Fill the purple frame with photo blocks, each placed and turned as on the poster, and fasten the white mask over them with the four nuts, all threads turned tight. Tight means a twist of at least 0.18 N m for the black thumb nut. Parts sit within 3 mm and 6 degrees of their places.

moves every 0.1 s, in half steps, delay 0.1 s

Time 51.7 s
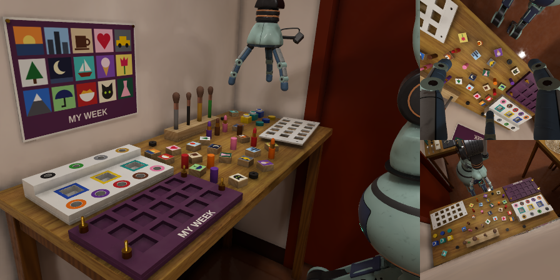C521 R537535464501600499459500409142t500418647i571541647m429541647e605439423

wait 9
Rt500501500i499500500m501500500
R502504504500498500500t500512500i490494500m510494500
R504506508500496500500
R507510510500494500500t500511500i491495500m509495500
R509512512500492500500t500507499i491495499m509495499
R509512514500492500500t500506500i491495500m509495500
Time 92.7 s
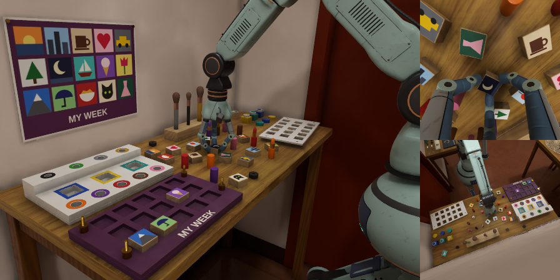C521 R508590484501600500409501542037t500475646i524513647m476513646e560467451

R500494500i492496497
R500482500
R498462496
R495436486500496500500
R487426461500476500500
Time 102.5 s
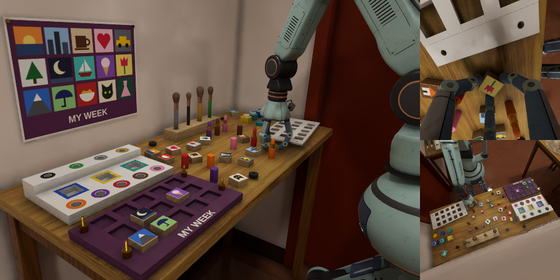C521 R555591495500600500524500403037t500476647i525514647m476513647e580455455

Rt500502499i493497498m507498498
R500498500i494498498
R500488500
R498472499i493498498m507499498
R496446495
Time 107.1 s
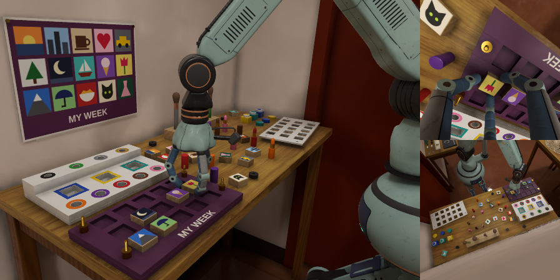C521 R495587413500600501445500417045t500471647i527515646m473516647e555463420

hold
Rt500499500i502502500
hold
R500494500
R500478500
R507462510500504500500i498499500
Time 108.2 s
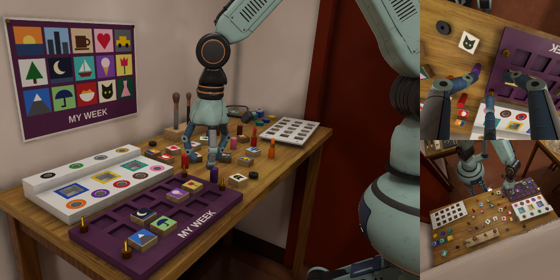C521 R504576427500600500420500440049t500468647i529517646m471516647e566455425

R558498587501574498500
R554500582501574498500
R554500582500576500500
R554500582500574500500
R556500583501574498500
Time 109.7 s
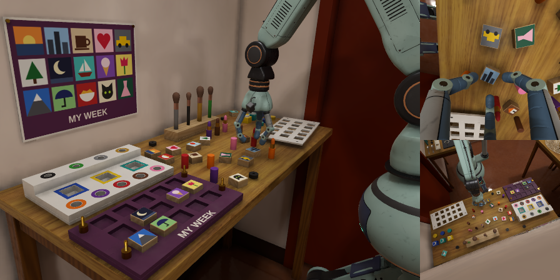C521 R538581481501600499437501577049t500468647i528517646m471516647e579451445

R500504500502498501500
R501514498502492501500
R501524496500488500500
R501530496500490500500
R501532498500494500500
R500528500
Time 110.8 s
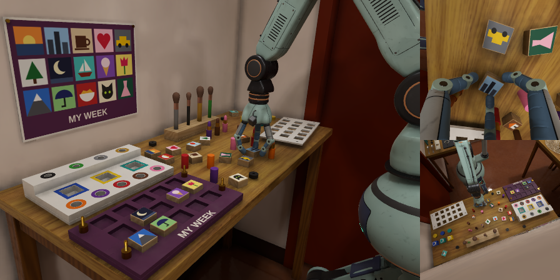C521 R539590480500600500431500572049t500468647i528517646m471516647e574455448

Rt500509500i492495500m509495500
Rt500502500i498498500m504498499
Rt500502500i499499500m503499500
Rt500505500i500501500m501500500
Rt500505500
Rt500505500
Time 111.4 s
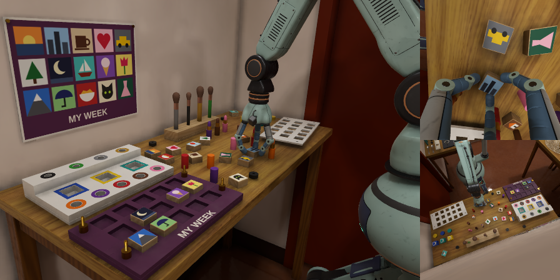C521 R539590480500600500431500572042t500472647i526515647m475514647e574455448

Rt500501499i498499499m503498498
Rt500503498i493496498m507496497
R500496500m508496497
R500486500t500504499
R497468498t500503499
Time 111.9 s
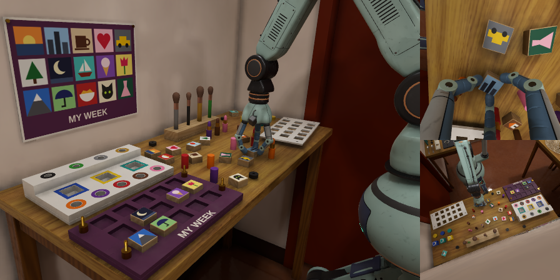C521 R538590480500600500431500572036t500477646i525514646m477513646e574455448

R490442490500502500500
R477428473500508500500
R455432447500520500500
R434450424498528499500
R425472410498534499500
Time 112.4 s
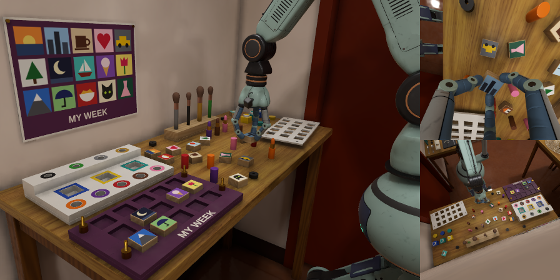C521 R535577476500600500434500575036t500477646i525514646m477513646e581449440

R421490408499538502500
R420498406499540502500
R418502405497542500500
R418502405497544500500
R418502405499544502500
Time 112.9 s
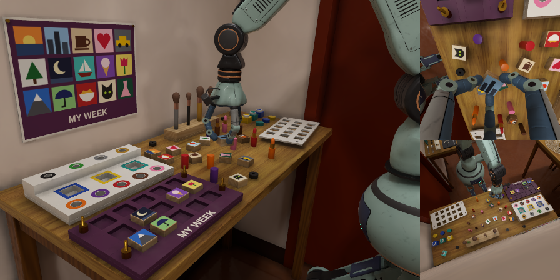C521 R512571448501600500468500595036t500477646i525514646m477513646e574451432

R419502404499544502500
R421502405496544502500
R420502406496544502500
R420502406499544502500i493498498
R420502406499542502500
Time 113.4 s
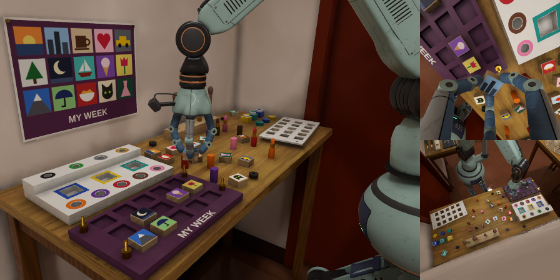C521 R490571422501600500509500600036t500477646i525514646m477513646e561458424

R421502408499540502500
R421506408499540502500
R425516410499536502500
R432536420499530502500
R448550442499524502500
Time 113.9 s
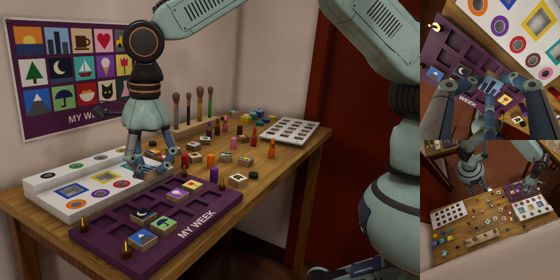C521 R469573396501600500546500589036t500477646i525514646m477513646e546473412

R472554467499514502500
R490544490
R498524499
hold
hold
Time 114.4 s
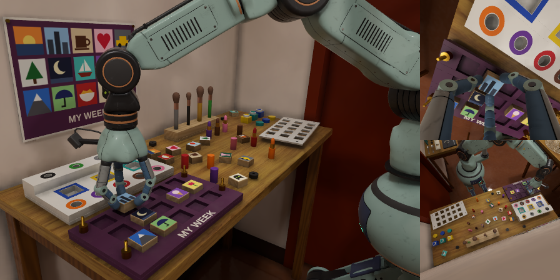C521 R462584387500600500555500583036t500477646i525514646m477513646e538485407

hold
hold
R498502499500502500500
R497504498
R498506499
R500506500
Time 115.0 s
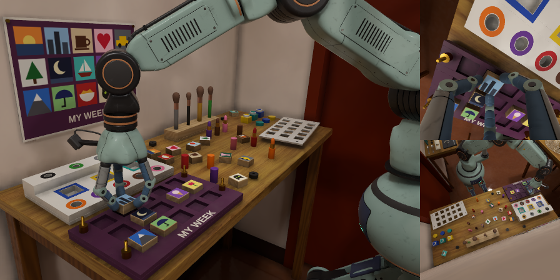C521 R462585387500600500556500583036t500477646i525514646m477513646e538485407

R500506500
R500506500
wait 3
Rt500501500i495499499m504498499
Rt500501500i499500500m501500500
Rt500498500i502501500m499501500
Rt500496500i503502500m497502500
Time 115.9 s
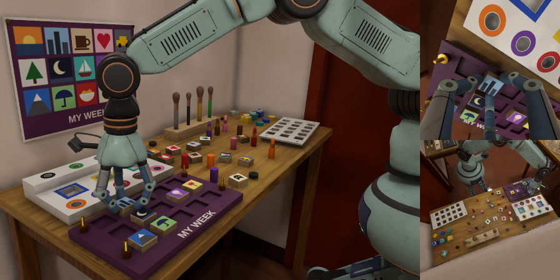C521 R462586387500600500556500583036t500477646i525514647m476513646e538486407

Ri503502500m497502500
Rt500497500
Rt500497500i499500500
Ri499499500
Rt500498500
hold
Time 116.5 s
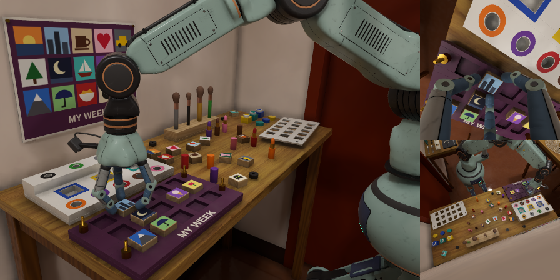C521 R462586387500600500556500583044t500472646i528516647m474515646e538486407

R499500502
hold
R499494502
R499478502t500499500
R504466515500498500500i500501500
R517470547500494500500t500498501
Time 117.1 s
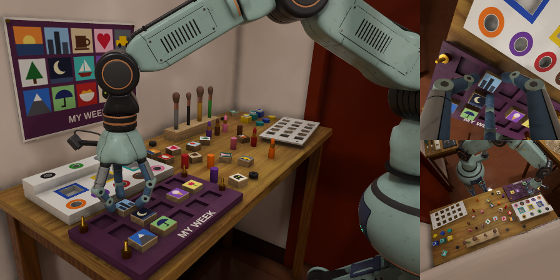C521 R461584388500600500556500583045t500470646i527515647m473515646e538485407

R530478581500490500500
R536488603500488500500
R539494613500484500500
R541498617501482498500
R541500617501482498500
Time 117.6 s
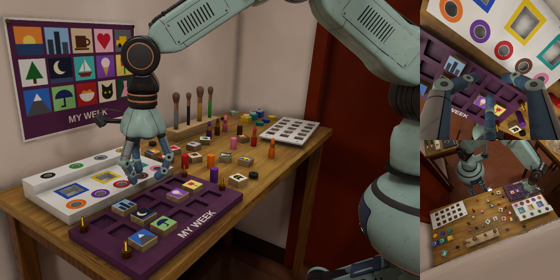C521 R469579410499600499547501588046t500468647i527516647m473515646e545474418

R541500617501480498500
R541500617501478498500
R541500617502480501500
R541500617502480501500
R542498615501478498500
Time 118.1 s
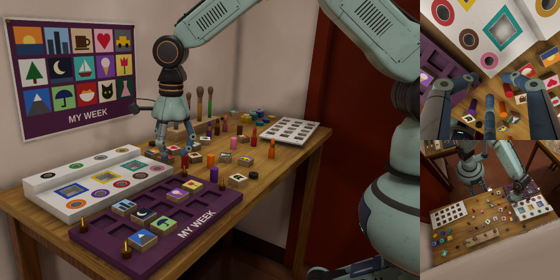C521 R478579439500600499531501595046t500468647i527516647m473515646e551468432

R540500614501478498500
R541500617503480500500
R541500617503480500500
R542500615501482498500
R540500614501482498500
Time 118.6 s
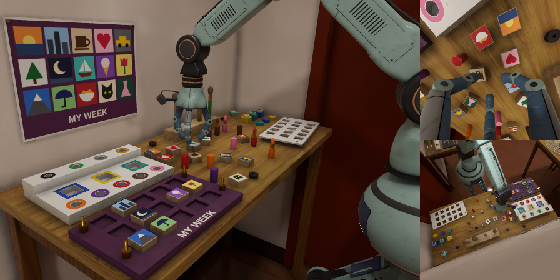C521 R490579474500600499510501599046t500468647i527516647m473515646e556468446

R538502607502484501500
R533506591502488501500
R524510565501492498500
R515514541501496498500
R506508519
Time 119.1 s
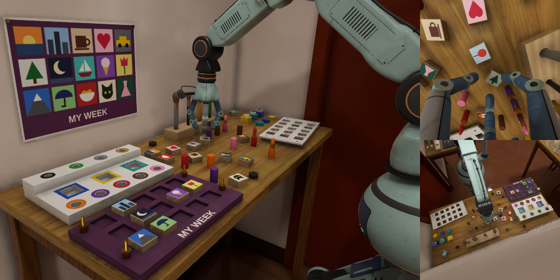C521 R499580501500600499497501600046t500468647i527516647m473515646e559472458

hold
hold
R500500497
hold
R498504499t500499500i501500500m499501500
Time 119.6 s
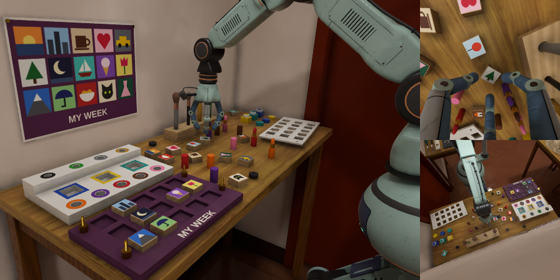C521 R500581503500600499497501600046t500468647i527516647m473515646e559473459

R498514499500504500500
R498526499500506500500
R498532499
R497532500500502500500
R500530500
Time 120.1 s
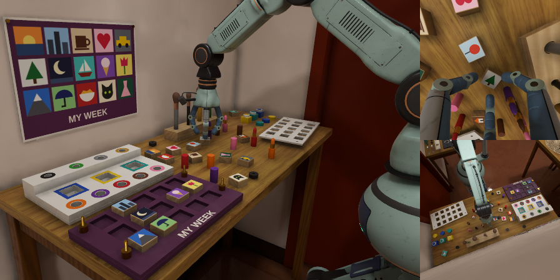C521 R500586503500600499499501600048t500467647i528516647m472516647e557475460

R500520500
R500510500
hold
hold
Rt500504500i497498500m503498500
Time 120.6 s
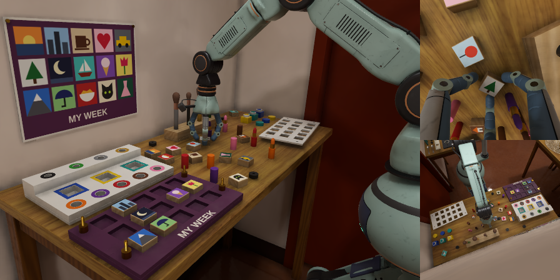C521 R499591503500600499500501600048t500467647i528516647m472516647e556478461

Ri498499500m502499500
Rt500505498i494497498m506497498
Rt500506500i495498500m504498500
Ri496498500m504498500
Ri501501501m499501501
Rt500501500i499500500m501500500
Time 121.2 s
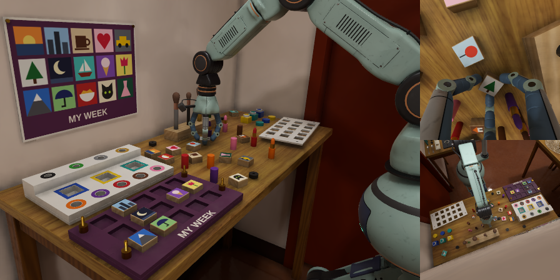C521 R500591503500600499500501600038t500475647i525514647m475514647e556478461

Rt500503499i494497498m506497498
R500500500t500504498i492496497m508496497
R500490500t500505498i492496497m508496497
R500478500
R498454493
R494430481500502500500t500503499i492497498
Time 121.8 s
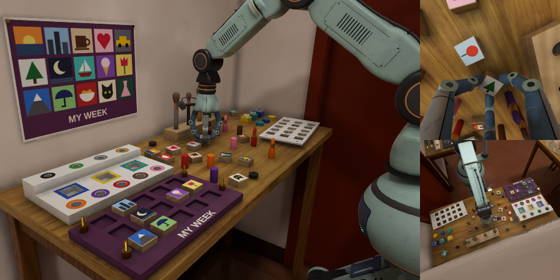C521 R500588503500600499500501600035t500477646i524513646m476513646e556476460

R486434445500506500500
R475454409500510500500
R467478389500512500500
R466494381498514499500
R467500379498516499500
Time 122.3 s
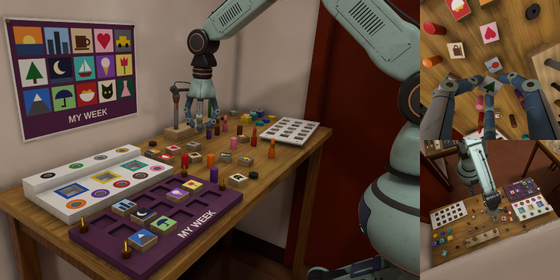C521 R495575485500600500507500600035t500477646i524513647m476513646e559467449

R467500379499516502500
R466498381499516502500
R466500381498516499500
R466502381497516500500
R468502382497516500500
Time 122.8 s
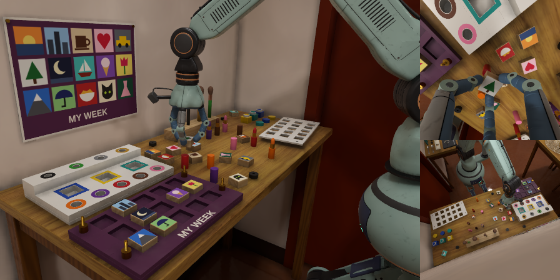C521 R486574451500600500522500598035t500477646i524513647m476513646e557464435

R467500379497516500500
R466500381499518502500
R467500379500518500500
R467500379498516499500
R467500379497516500500
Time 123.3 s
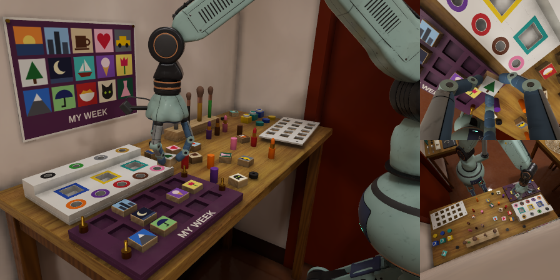C521 R478575418500600500537500593035t500477646i524513647m476513646e552467422

R466500381499516502500
R466500381499514502500
R466500381497514500500
R468510388497512500500
R472524400499510502500
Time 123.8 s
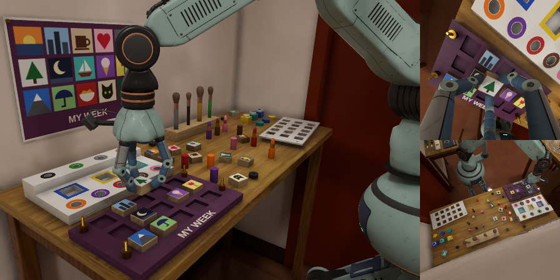C521 R469575385500600500550500586035t500477646i524513647m476513646e545475407

R482538433499508502500m508498498
R492546470
R496532492
R498512499500500500500
hold
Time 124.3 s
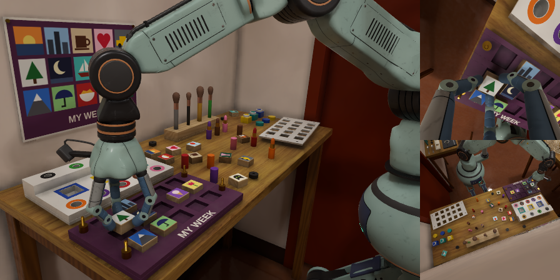C521 R465584369500600500555500583035t500477646i524513647m476513647e539486398

hold
hold
R499502502500502500500
R499504502500504500500
R500508500
R502508501
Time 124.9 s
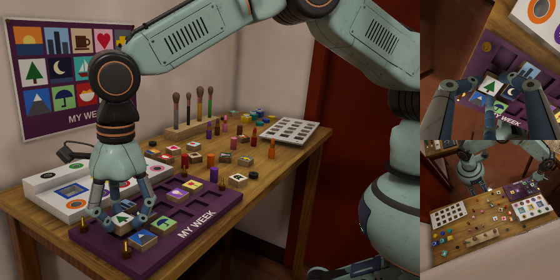C521 R465584369500600500556500583035t500477646i524513647m476513647e539486398

R502508501
R500508500
R500506500
hold
hold
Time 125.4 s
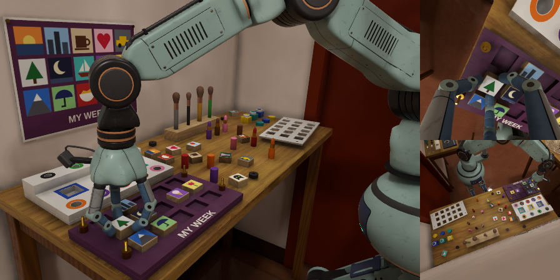C521 R465586369500600500557500582035t500477646i524513647m476513647e539487398

R500500500m507498498
Rt500501500i497499499m503499499
Rt500499500i501500500m499500500
Rt500497500i503501500m497502500
Rt500495500i504502500m496503500
Ri504503500
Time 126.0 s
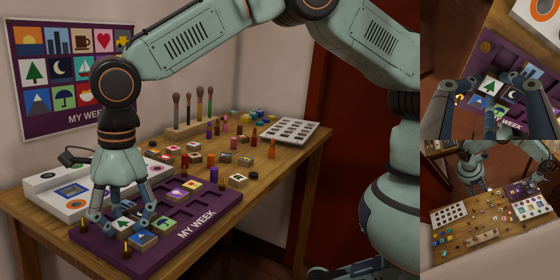C521 R465586369500600500557500582039t500475646i526513647m474514647e539487398

Rt500495500i502502500
Rt500497500m498501500
Rm498501500
hold
Rm497501501
R497500500
hold
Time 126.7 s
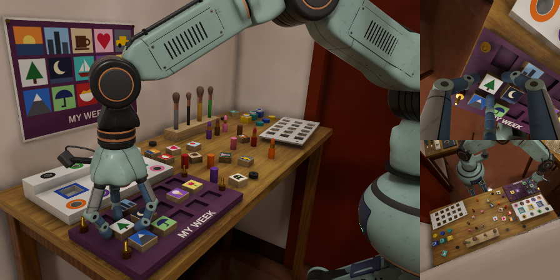C521 R465586369500600500557500582047t500470646i528516647m473516646e539487398

R500488500
R500470503m498500500
R499458524500486500500m499500500
R500458554500468500500i499500500m502499500
R500468577500448500500t500499500
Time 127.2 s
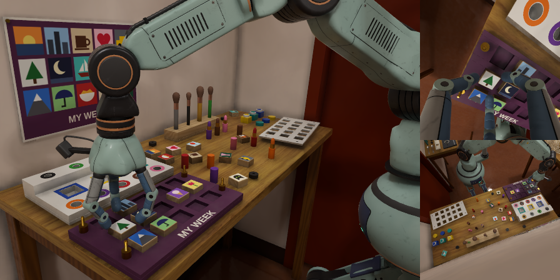C521 R465581371500600500553500585048t500470646i528516647m470516647e540484399

R498482588500434500500
R498494588500430500500
R499498586502428501500
R498498583502426501500
R499500579503426500500
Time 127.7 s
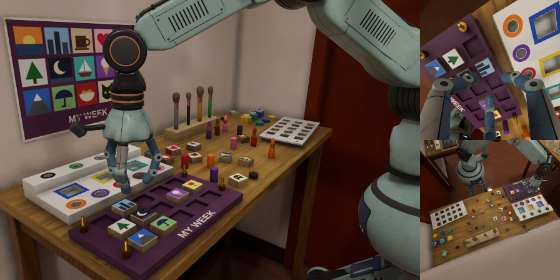C521 R464576394500600499496501600047t500469646i528516647m472515647e542478411

R499502576503426500500
R498500573501426498500
R498500573501426498500
R498500573502426501500
R500500574502426501500
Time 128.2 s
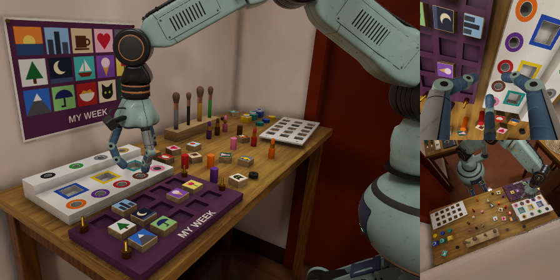C521 R463576415501600500432501574047t500469646i528516647m472515647e542478420

R501500573500428500500
R498500573501426498500
R498500573503426500500
R499500576502426501500
R499500579502426501500
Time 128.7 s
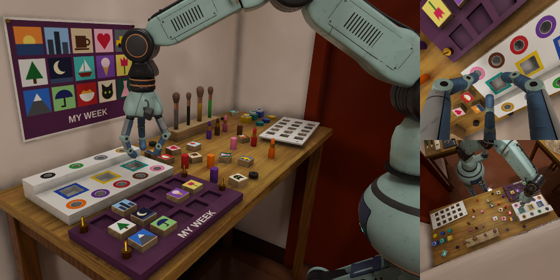C521 R463576436501600500401501513047t500469646i528516647m472515647e542480429

R500502582503426500500
R500502584503428500500
R499504586500430500500
R500510584500436500500
R499520566503452500500
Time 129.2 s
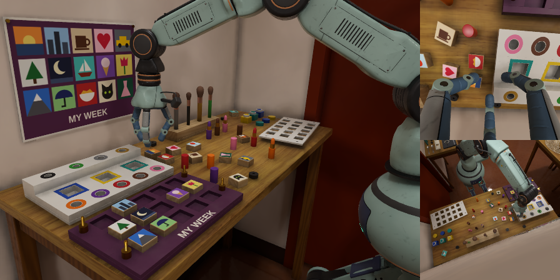C521 R462577458500600500415500447047t500469646i528516647m472515647e541484439

R499528542503470500500
R499520519502486501500
R500508507
R502500501500500500500
R500500500
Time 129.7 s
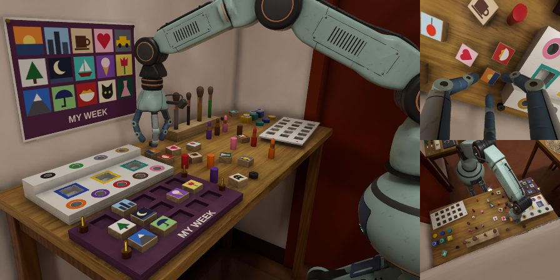C521 R462581469500600500432500427047t500469646i528516647m472515647e540490444

hold
Rt500499501i501501500m500501500
R500504500
R500508500t500499500
R497514500500502500500
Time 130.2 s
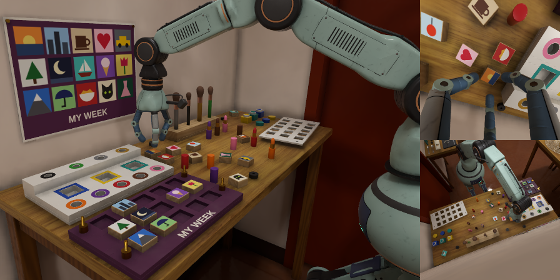C521 R462581469500600500432500427048t500468647i528516647m472516647e539490444

R497522500
R499528502
R500530500
R500526500
R500522500
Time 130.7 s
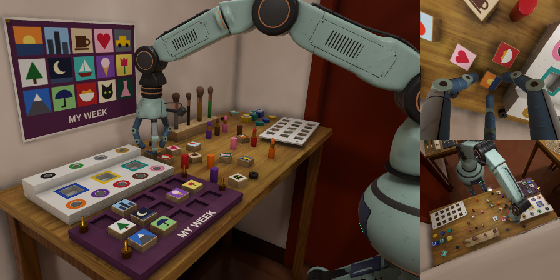C521 R461588469500600500431500427049t500468647i529516647m472516647e538493445

R500514500
hold
hold
Rt500503500i496498500m504498500
Rt500511500i490494500m505497500
hold
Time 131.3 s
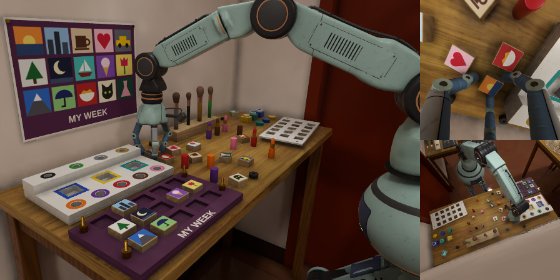C521 R461591469500600500431500427048t500468647i528516647m473516647e537495445

Rt500505500i495497500m505497500
Ri496498498m504498498
Rt500503498i492496496m509495496
R500500500t500505498i491496496
R500490500t500503499i494498498m506498498
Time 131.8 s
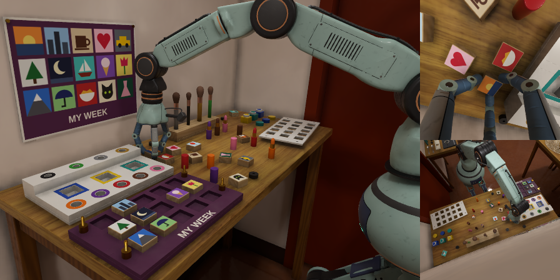C521 R461591469500600500431500427037t500475647i523512647m475513647e537494445

R500478500t500503499i494499498
R499454492
R497432480500496500500
R495426449500478500500
R493436415500458500500
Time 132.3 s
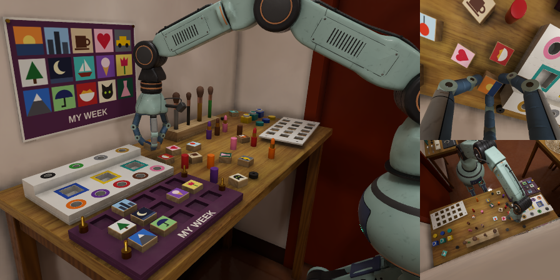C521 R461581467500600500432500427036t500476646i523512647m475513647e539490443

R489458393501444498500
R488480382501438498500
R488494377500434500500
R488500377498430499500
R488500377500428500500
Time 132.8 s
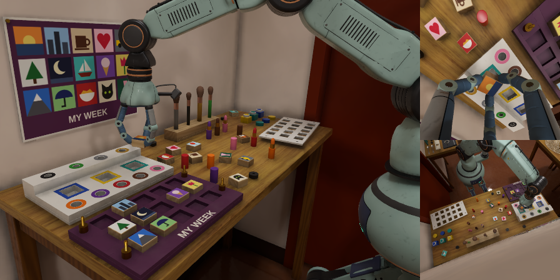C521 R459571438500600501478501402036t500476646i523512647m475513647e541481430

R488500377500428500500t500504499i492498498m508498498
R488500377500428500500t500504498
R488500377500430500500i491497497m509497497
R488504377498432499500
R489508380498436499500
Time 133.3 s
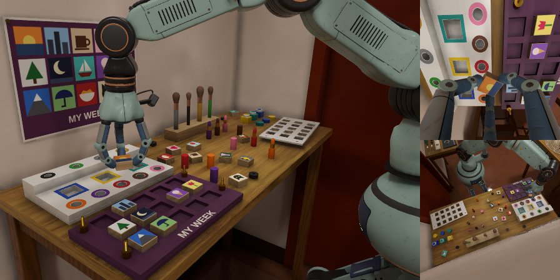C521 R456571404500600501545501411036t500476646i523513647m475514647e539483414

R489526390499442502500
R491544407499452502500
R495552439500470500500
R497550473500488500500t500503499i492498497m507497498
R498534493499496502500t500502500i493498498
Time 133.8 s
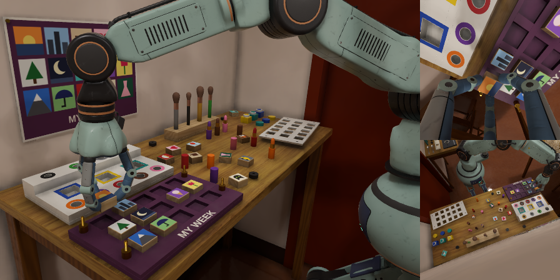C521 R454580378500600501582501443036t500476646i523513647m475514647e535494401

Rm506498498
R502502501m507498498
hold
hold
R502502501
